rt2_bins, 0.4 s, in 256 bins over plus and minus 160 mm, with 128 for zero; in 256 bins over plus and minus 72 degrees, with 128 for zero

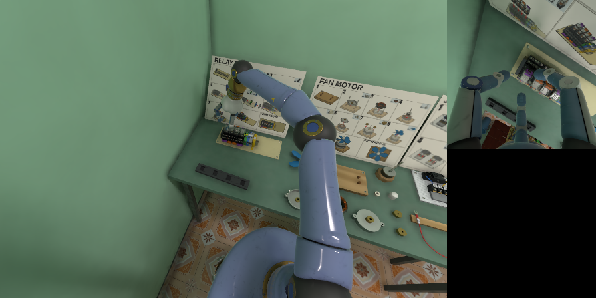R 576 370 99, -3 20 -98, 1 -98 -20, 49, tips 0 -31 146, 29 17 147, -29 16 146. Base. Head 20 53. Camera 10 177 686, 57 21 -80, 35 -94 0

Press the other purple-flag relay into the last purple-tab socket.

0 123 88 174 137 128 129 168 128 128 128 128 128 128 128 128 128 128 128 128 128 128
